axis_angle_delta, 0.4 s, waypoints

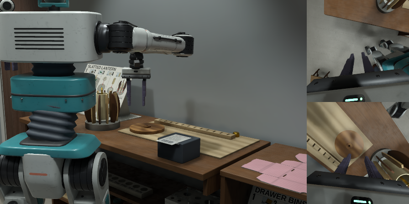R 486 -214 130, 0 0 -100, -6 100 0, 55. L 300 300 308, 0 0 -100, -25 -97 0, 30. Base. Camera -1257 -539 482, 97 14 -19, 14 -99 0

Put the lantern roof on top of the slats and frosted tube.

right position: -2.2 -5.4 -7.8; rotation: -0.06 0.01 -1.00 7.4
left position: -0.1 0.0 0.0; rotation: 0.83 0.51 -0.24 0.1
base: 0.0 0.0 0.0
